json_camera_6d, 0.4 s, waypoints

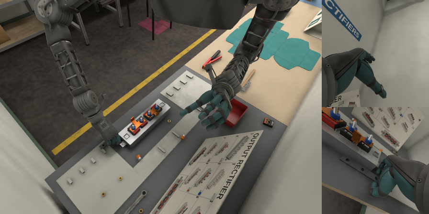R -220 148 882, -5 61 79, 72 57 -40, 17, tips 17 25 106, 17 70 108, 6 44 74, -10 40 66. L 82 21 493, -82 52 -21, -29 -7 96, 96, tips 15 12 123, 21 -106 124, 4 -106 125, -13 -107 122. Base. Camera 805, 3 -58 -81
{"right": {"position": [-0.220, 0.148, 0.882], "rotation": [0.693, -0.550, 0.466, 0.719, 0.572, -0.395], "gripper": 0.017, "thumb": [0.017, 0.025, 0.106], "index": [0.017, 0.070, 0.108], "middle": [0.006, 0.044, 0.074], "ring": [-0.010, 0.040, 0.066]}, "left": {"position": [0.082, 0.021, 0.493], "rotation": [-0.486, -0.849, -0.205, -0.288, -0.065, 0.955], "gripper": 0.096, "thumb": [0.015, 0.012, 0.123], "index": [0.021, -0.106, 0.124], "middle": [0.004, -0.106, 0.125], "ring": [-0.013, -0.107, 0.122]}, "base": [0.000, 0.000, 0.000]}

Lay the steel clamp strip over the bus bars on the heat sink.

{"right": {"position": [-0.220, 0.148, 0.883], "rotation": [0.693, -0.550, 0.466, 0.719, 0.572, -0.395], "gripper": 0.009, "thumb": [0.017, 0.030, 0.106], "index": [0.017, 0.064, 0.108], "middle": [0.006, 0.044, 0.074], "ring": [-0.010, 0.040, 0.066]}, "left": {"position": [0.081, 0.021, 0.493], "rotation": [-0.486, -0.849, -0.205, -0.288, -0.065, 0.955], "gripper": 0.096, "thumb": [0.015, 0.012, 0.123], "index": [0.021, -0.106, 0.124], "middle": [0.004, -0.106, 0.125], "ring": [-0.013, -0.107, 0.122]}, "base": [0.000, 0.000, 0.000]}
